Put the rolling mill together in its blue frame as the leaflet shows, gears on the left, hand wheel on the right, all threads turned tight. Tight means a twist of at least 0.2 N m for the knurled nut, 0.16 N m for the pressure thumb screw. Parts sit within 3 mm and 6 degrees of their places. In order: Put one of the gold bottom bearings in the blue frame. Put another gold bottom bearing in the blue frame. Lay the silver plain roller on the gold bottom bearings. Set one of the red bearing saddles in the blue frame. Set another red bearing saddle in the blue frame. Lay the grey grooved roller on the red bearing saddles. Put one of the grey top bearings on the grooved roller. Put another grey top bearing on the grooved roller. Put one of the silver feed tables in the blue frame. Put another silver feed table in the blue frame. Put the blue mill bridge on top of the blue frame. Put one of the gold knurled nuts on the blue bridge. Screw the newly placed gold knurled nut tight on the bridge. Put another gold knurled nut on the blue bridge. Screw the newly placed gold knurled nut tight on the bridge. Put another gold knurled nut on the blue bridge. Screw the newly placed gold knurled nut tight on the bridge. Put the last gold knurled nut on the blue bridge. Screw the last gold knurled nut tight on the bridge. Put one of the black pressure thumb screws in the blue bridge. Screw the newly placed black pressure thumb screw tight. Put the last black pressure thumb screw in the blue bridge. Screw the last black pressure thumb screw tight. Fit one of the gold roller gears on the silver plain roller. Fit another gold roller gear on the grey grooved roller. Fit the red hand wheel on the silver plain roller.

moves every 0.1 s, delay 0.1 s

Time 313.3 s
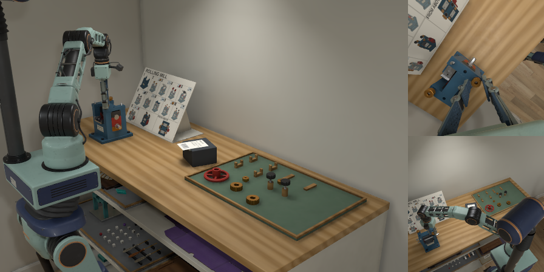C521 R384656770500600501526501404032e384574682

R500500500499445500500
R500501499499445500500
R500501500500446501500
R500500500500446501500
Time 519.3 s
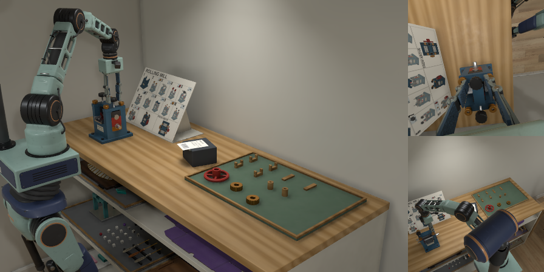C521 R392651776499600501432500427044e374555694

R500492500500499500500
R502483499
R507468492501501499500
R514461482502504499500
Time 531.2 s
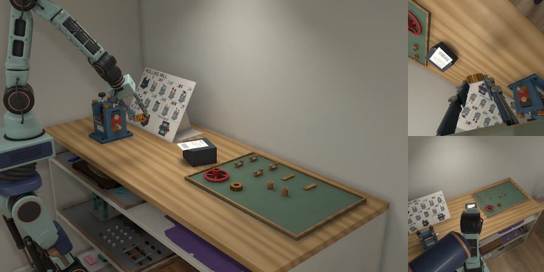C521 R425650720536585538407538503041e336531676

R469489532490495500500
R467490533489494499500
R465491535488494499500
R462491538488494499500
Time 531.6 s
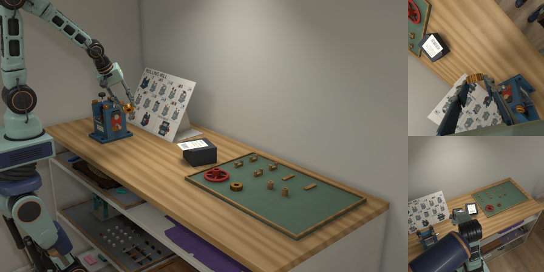C521 R410646735535590525409539488041e329531675

R460493541487494499500
R458495542486494499500
R458498542486493500500
R458501542486493501500
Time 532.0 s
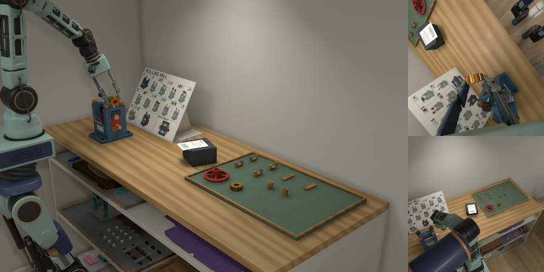C521 R392643753535593508411536472041e333532683

R457503543486493501500
R457505543486492502500
R456506543486492503500
R457507542486492503500
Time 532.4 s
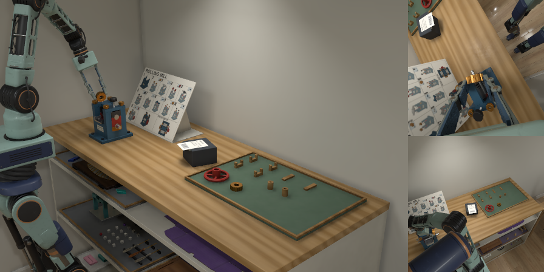C521 R373644771533594491415526455040e342538704

R457507542486492503500e512531557
R459508543487493504500
R462510543487493505500
R475516540490494504500
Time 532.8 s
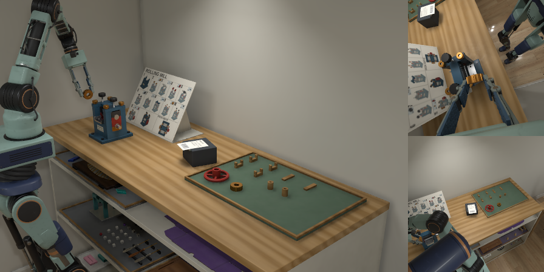C521 R357647788530592476419512443040e345550724

R490522536493496502500
R506527531496498501500
R517530526499499501500
R522529520
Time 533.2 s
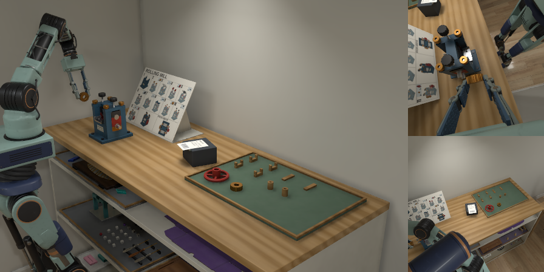C521 R352658805528589465422500437040e343574747

R523525517
R518519514501499499500
R513514509
R507508505
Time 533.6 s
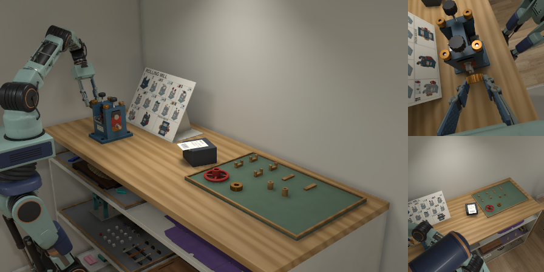C521 R360668812528590465423499436040e345583752

R504504503
R503501502
hold
hold
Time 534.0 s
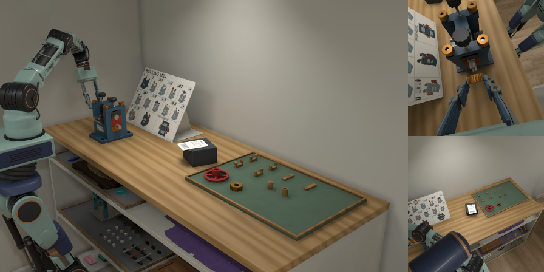C521 R362670813528590466423500436040e345585752

hold
hold
R501501497502500497500
R503504494505500494500e503483491
R504506491507500492500
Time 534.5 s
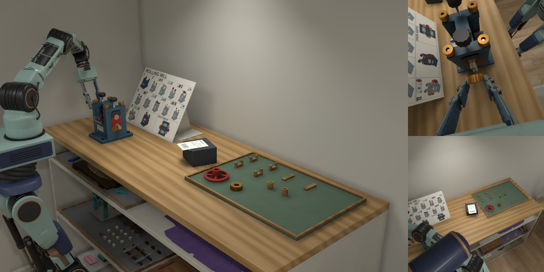C521 R362671813531589468423504436040e345581751

R504507491507500492500
R502508493505500494500
R500509496503500497500
R501510498
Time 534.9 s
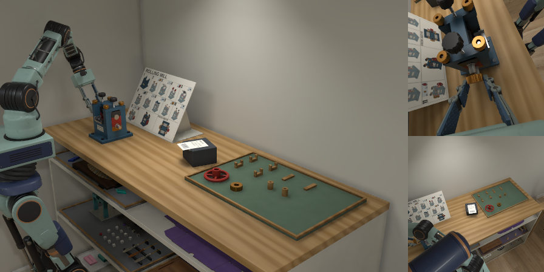C521 R363674809540588476424518437040e344575747

R500509500
R499510500
R499510500500500499500
R500510500
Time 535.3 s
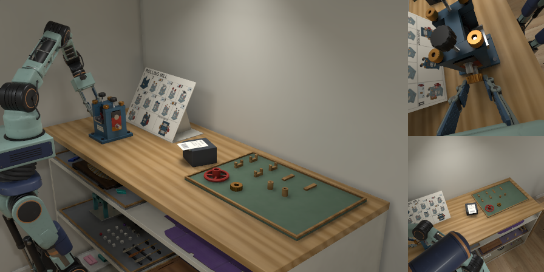C521 R363679809541588477424518437040e344577749

R501509500
R502505498
R503502496
R505500493
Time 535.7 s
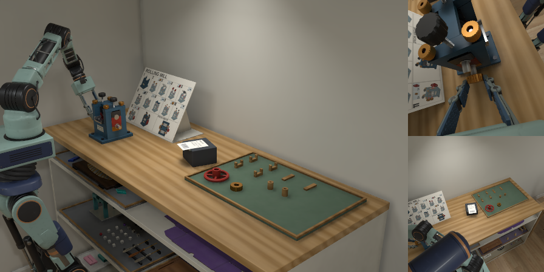C521 R364682809541588477424519437040e344578749

R506499492
R507499490
R507500491
R506500493
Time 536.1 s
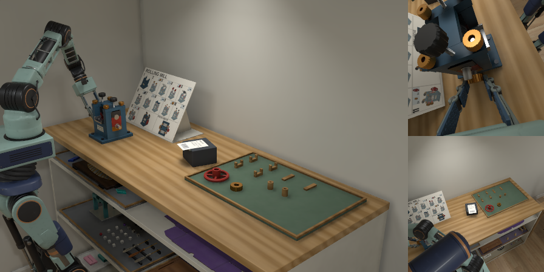C521 R367682805541588477424519437040e346575747

R504500495
hold
hold
R500499500500500500500
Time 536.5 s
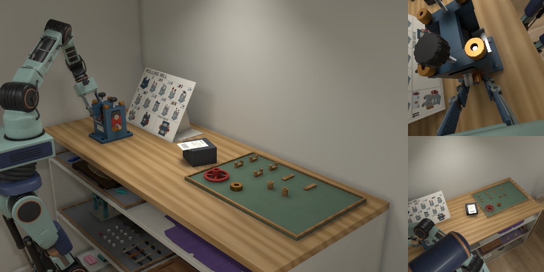C521 R368682804541588477425519437040e346574746

hold
hold
hold
R500500500500500500516
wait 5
R500500500
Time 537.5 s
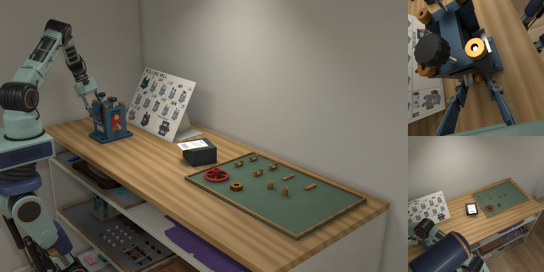C521 R368682804541588477425519437056e347574746

hold
hold
R499497501
R498493504
R496488506
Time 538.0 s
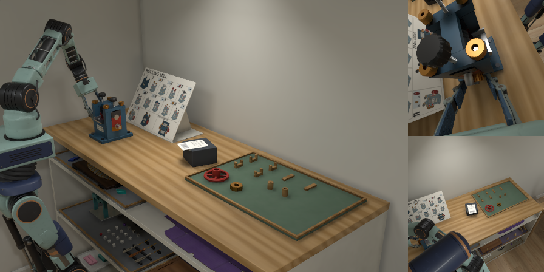C521 R368681805541588478425519437057e346573746

R495484506
R495486505
R497491504
R499496502
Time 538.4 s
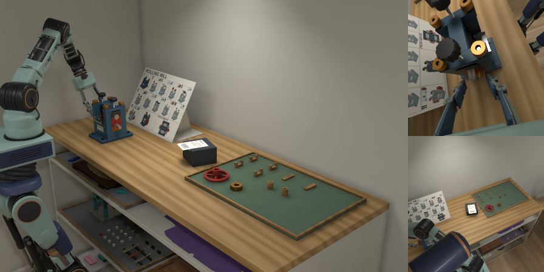C521 R366675807541588477425519437057e345572746

R500498501
hold
hold
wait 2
Re490498501
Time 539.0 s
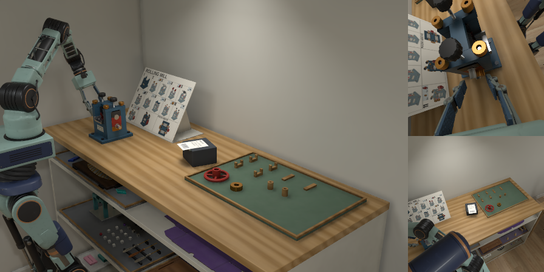C521 R366675807541588477425519437057e345572746

Re484496501
hold
hold
hold
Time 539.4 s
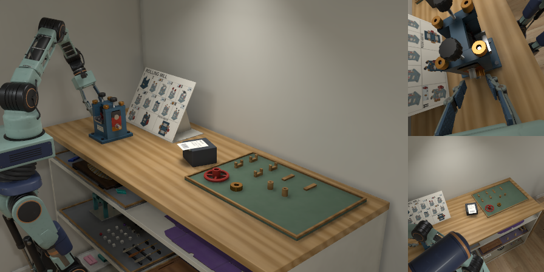C521 R366675807541588478425519437057e341571746

R497493503
R494483506
R492467510500501499500
R492454510501501499500
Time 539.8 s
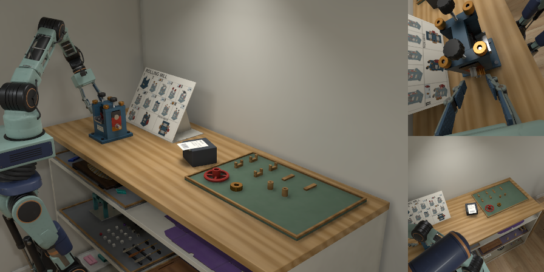C521 R365671808541588478425519437057e340571746

R501447499504503498500
R512447484507505496500
R524455469509507495500
R531465460509508496500
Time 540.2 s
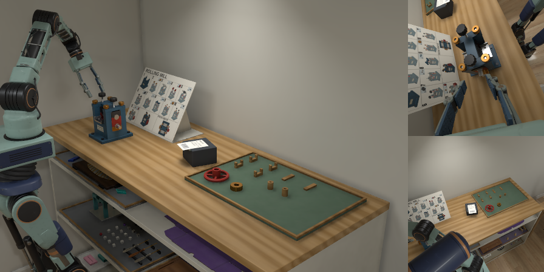C521 R366647806544588482422527443057e337555732

R535471456509508496500e506462448
R536474454510508496500
R536480452509508498500
R535487450508507499500
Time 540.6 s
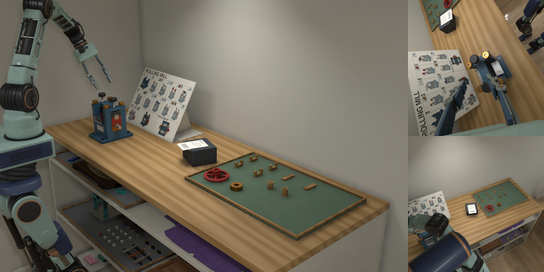C521 R382635786548588491418540458057e338540709

R535494449506507501500
R536500447506507502500
R535505449505507503500
R534509448504506504500
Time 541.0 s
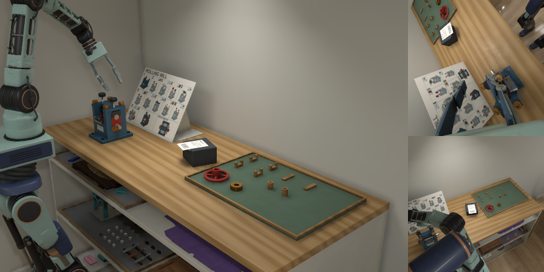C521 R398633763545589496414542471057e336533691

R533512449504506505500
R533515448503506505503
R532518448503505505503
R531519449503505506500
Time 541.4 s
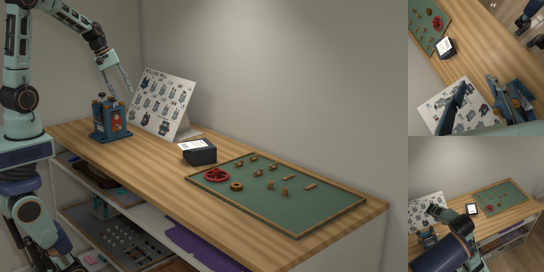C521 R412639740538592497409537481060e336532683

R531521449502505506500
R531523449502505506500
R530523450502505507500
R530524449501505507500
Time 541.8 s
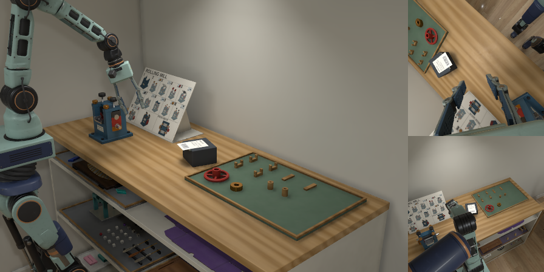C521 R426649718528596499405528490060e344533684

R531524450501505506500
R531525450502505505500
R532524450503506504500
R532523451504507503500
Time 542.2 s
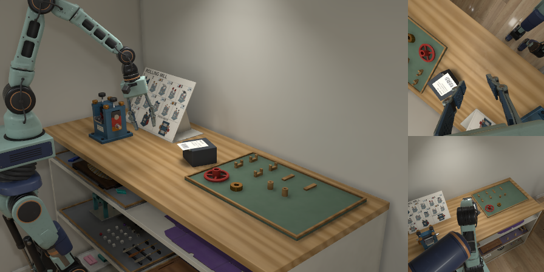C521 R440660696519598500402519498060e361538683

R532522451505507502500
R532521451506508501500e536518475
R534521452507510499500
R535520453509511497500
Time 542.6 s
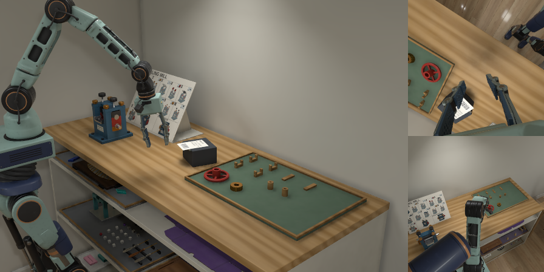C521 R454670674515599507402515512060e377547673

R536518453511512495500
R538517452513514492500
R540514455517517488500
R541511458520520485500
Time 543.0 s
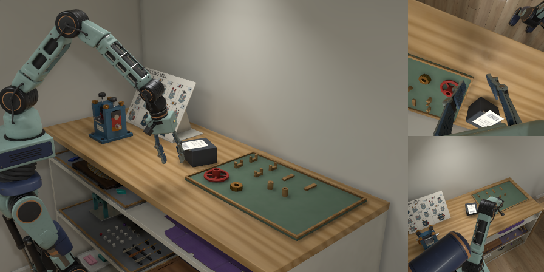C521 R469677656523596518406517530060e386555660

R540507461523521484500
R538504466525520483500e491536426
R537502469527518483500
R536501470529516485500
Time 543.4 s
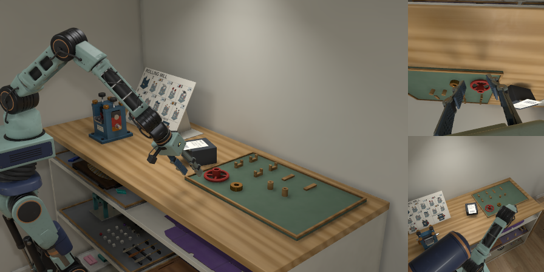C521 R488681637554575539427519566060e386574624

R534502475527513487500
R531503482523510489500
R525504493515506493500
R518506503507503496500
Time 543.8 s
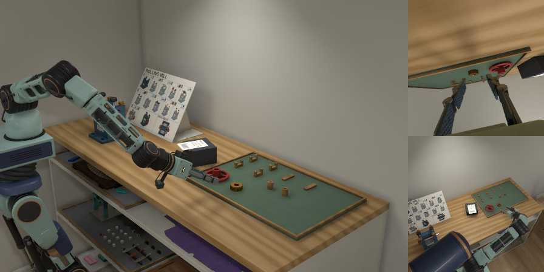C521 R502682626572547550442502581060e386596610

R512504508503501498500
R506503505
R503501503
hold
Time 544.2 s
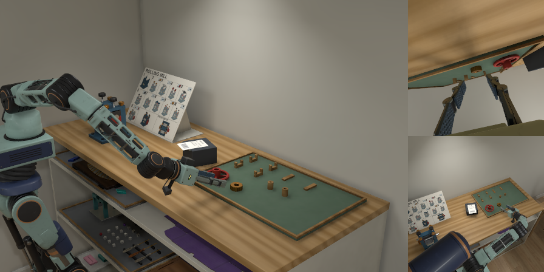C521 R506684627574544551443500582060e388600610

hold
hold
hold
R504503503
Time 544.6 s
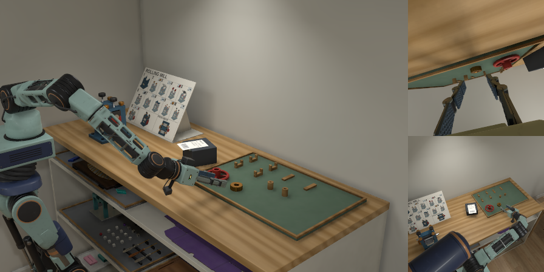C521 R506684628574543551443500582060e388600610

R509506508
R517511514
R523515517
R523516518
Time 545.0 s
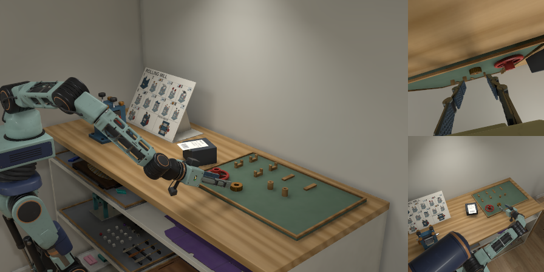C521 R512687632574543552442500582060e391603612

R521514516500500500500
R519512513
R517511512
R513508509
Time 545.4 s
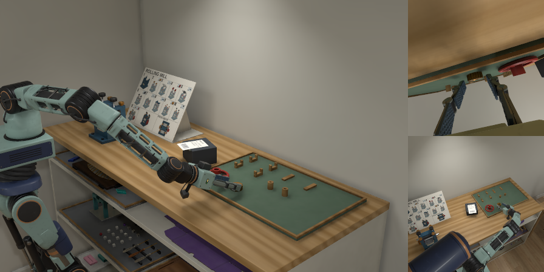C521 R521693639573544552442500581060e398612619

R508505506
R504502503
hold
hold
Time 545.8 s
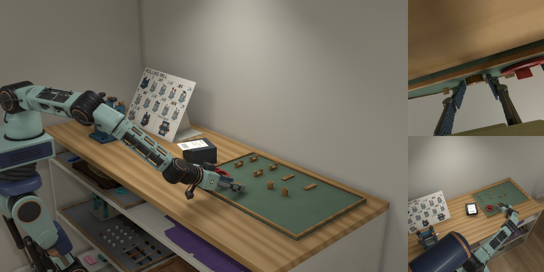C521 R524695641574543552442500582060e401617622

R500500499500500500471
hold
R500500500
hold
hold
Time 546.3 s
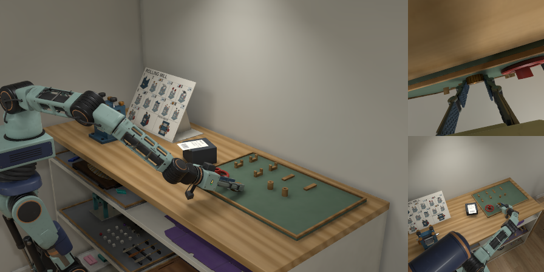C521 R524695641574544552442500582041e401617622

hold
hold
hold
hold
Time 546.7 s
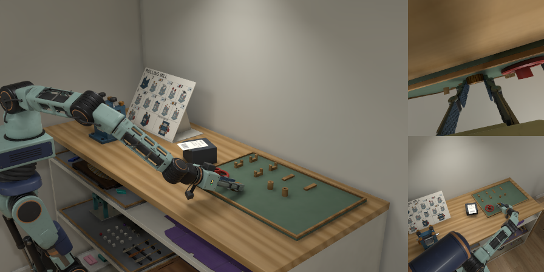C521 R524695641574544552442500582041e401617622

Re503496507
Re508494514
Re509495514
Re508496513
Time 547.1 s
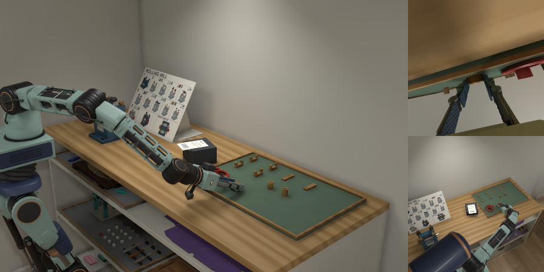C521 R524695641574543552442500582041e404615626

Re506497511
hold
hold
R500492500
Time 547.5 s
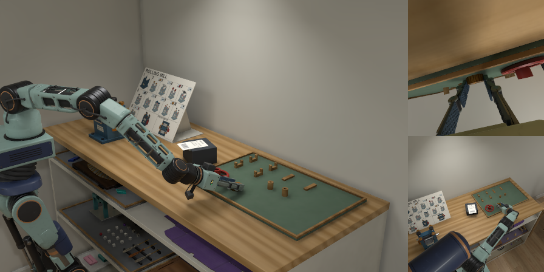C521 R524695641574543552442500582041e405614629

R499483502499500500500
R493469509496499500500
R486459518494498500500
R476458530490497500500
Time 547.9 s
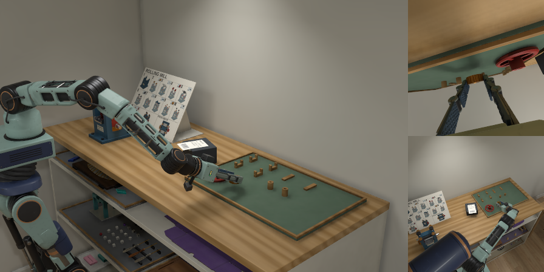C521 R521683645573546550442504581041e403598630

R469465539487496499500
R467469544487495499500e480440523
R466470545486494500500e479445528
R466470545486494501500
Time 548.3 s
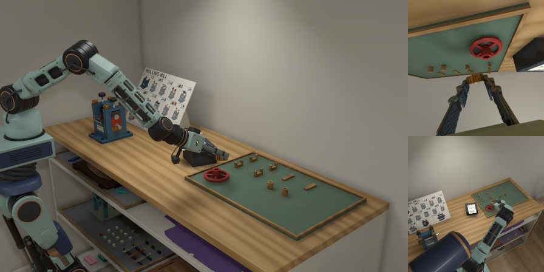C521 R507669663572555544438522575041e393571639

R466471544486494501500
R466471544486494500500
R467471544486494500500
R466470544486493501500
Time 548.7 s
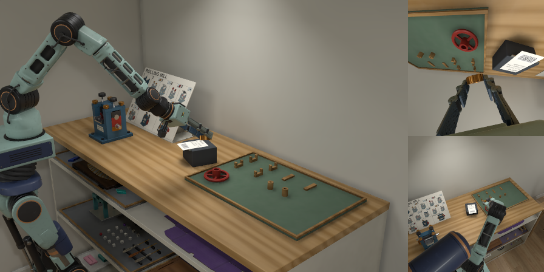C521 R492657682568563536432536564041e381552653

R466471544487493502500
R468474543488493502500
R470477541488493502500
R473481537489494501500
